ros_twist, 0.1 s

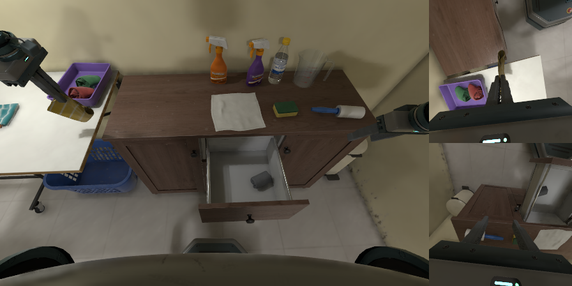R 487 -489 939, 36 7 -93, -2 100 6, 70. L 594 498 1014, 13 -2 -99, -99 10 -13, 3. Base. Head 0 56. Camera 126 -3 1444, 56 0 -83, 0 -100 0

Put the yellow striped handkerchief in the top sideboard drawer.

right_twist: {linear: {x: 0.000, y: 0.000, z: 0.000}, angular: {x: 0.00, y: 0.00, z: 0.00}}
right_gripper: {position: 0.070}
left_twist: {linear: {x: 0.000, y: 0.000, z: 0.000}, angular: {x: 0.00, y: 0.00, z: 0.00}}
left_gripper: {position: 0.000}
cmd_vel: {linear: {x: 0.060, y: -0.144}, angular: {z: 0.00}}
head: {pan: 0.00, tilt: 0.00}
